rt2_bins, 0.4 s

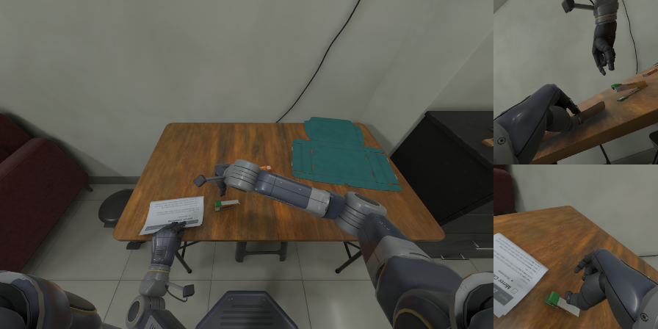R 485 100 100, -2 22 -98, 95 30 5, 26, tips 15 18 124, 15 75 125, 6 44 74, -10 40 66, -22 39 60. L 369 224 30, 82 -12 -56, -57 -7 -82, 0, tips 16 -40 125, 18 -54 126, 6 -45 63, -10 -43 56, -22 -42 51. Base. Head 0 48. Camera 111 0 641, 67 0 -74, 0 -100 0

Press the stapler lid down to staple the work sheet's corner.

0 128 128 128 128 128 128 185 128 128 128 128 128 128 128 128 128 128 128 128 128 128 128 161 108 124 129 124 162 255 128 128 128 128 128 128 128 128 128 128 128 128 128 128 128 128 128 128 128 128
